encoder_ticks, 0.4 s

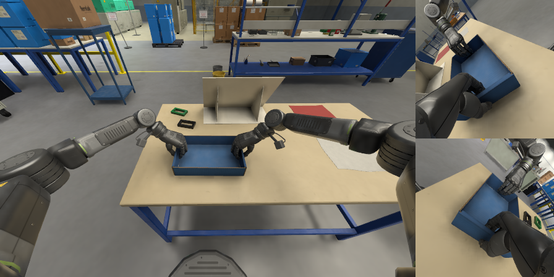R joints 99 39 -114 79 135 -51 -72, 523 -153 27, 0 1 -100, 0 100 1, 4, tips 15 39 123, 21 58 125, 4 58 124, -13 58 121, -29 58 110. L joints 79 38 -80 77 110 -66 -61, 529 136 28, -1 0 -100, 2 100 0, 4, tips 17 -35 124, 22 -53 125, 4 -54 125, -12 -54 121, -26 -53 110. Torso joints 241. Base. Head 0 39. Camera 123 0 532, 72 0 -70, 0 -100 0
3173,2495,750,2946,3589,1465,1232,4,15,39,123,21,58,125,4,58,124,-13,58,121,-29,58,110,2945,2481,1136,2920,3296,1293,1353,4,17,-35,124,22,-53,125,4,-54,125,-12,-54,121,-26,-53,110,241,0,0,2048,2048,2492

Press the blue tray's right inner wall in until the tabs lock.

3127,2450,804,2754,3619,1349,1130,0,16,58,115,21,46,120,4,50,120,-13,55,120,-29,56,110,2958,2375,1143,2774,3288,1276,1334,0,18,-60,114,20,-40,118,5,-46,122,-12,-50,120,-26,-51,109,240,0,0,2048,2048,2492
